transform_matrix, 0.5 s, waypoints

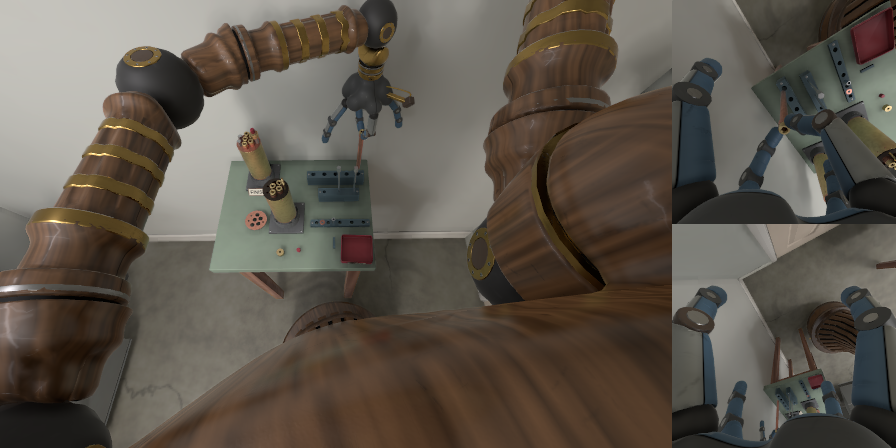R 108 -751 427, 0 0 -100, 0 100 0, 195, tips 0 -110 179, 109 0 179, 0 109 179, -109 0 179. L 599 -317 259, 0 0 -100, -99 12 0, 10, tips 0 14 178, 115 0 177, 0 -15 178, -116 0 177. Base. Camera 94 -29 828, 39 -16 -91, -37 -93 0
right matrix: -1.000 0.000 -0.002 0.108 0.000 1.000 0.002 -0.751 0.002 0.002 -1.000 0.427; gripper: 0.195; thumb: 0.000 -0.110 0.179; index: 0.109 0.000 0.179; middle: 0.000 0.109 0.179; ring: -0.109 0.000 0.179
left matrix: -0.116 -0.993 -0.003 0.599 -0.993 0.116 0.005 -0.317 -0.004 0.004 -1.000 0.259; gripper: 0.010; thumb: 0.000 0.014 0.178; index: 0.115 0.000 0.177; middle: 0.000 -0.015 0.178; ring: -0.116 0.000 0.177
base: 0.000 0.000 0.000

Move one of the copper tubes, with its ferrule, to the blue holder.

right matrix: -1.000 0.001 -0.001 0.108 0.001 1.000 0.001 -0.751 0.001 0.001 -1.000 0.427
left matrix: -0.115 -0.993 -0.002 0.598 -0.993 0.115 0.003 -0.317 -0.003 0.002 -1.000 0.255; gripper: 0.000; thumb: 0.000 -0.001 0.168; middle: -0.001 0.008 0.163
